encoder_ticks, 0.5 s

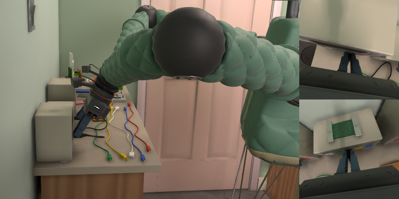R joints 103 20 -107 116 -124 68 -91, 724 120 57, 59 17 -79, 29 -96 1, 9. L joints 117 58 -123 130 -117 73 -86, 682 285 57, 48 15 -87, 29 -96 0, 9. Torso joints 467. Camera 355 1297 448, 11 -96 -26, -99 -13 5
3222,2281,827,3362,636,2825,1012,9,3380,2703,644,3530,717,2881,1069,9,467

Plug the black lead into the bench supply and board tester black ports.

3221,2281,826,3360,622,2822,1016,5,3381,2703,645,3532,716,2883,1070,24,467
